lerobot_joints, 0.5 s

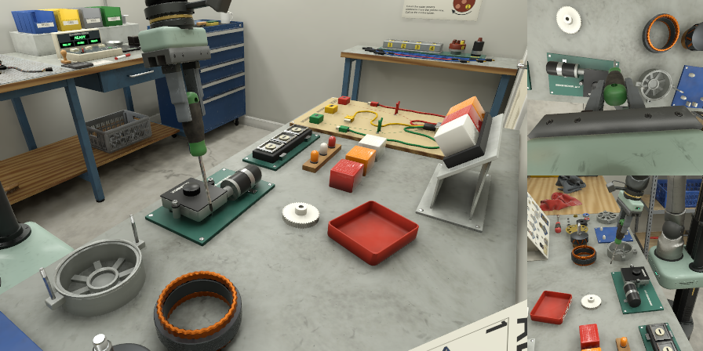R joints -42 9 7 83 -13 83 -144, 388 329 237, 22 -6 -97, 24 -96 11, 31. Torso joints 365. Base. Camera 784 -44 415, -50 72 -48, 82 57 0
{"j1.pos": -42.4, "j2.pos": 8.6, "j3.pos": 7.5, "j4.pos": 83.3, "j5.pos": -13.0, "j6.pos": 82.8, "j7.pos": -143.8, "grip.pos": 29, "t1.pos": 364.9, "forward.pos": 0.0, "left.pos": 0.0, "turn_left.pos": 0.0}

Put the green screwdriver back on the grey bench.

{"j1.pos": -45.5, "j2.pos": 11.5, "j3.pos": 5.4, "j4.pos": 84.9, "j5.pos": -25.0, "j6.pos": 74.3, "j7.pos": -121.1, "grip.pos": 25, "t1.pos": 364.9, "forward.pos": 0.0, "left.pos": 0.2, "turn_left.pos": 0.0}
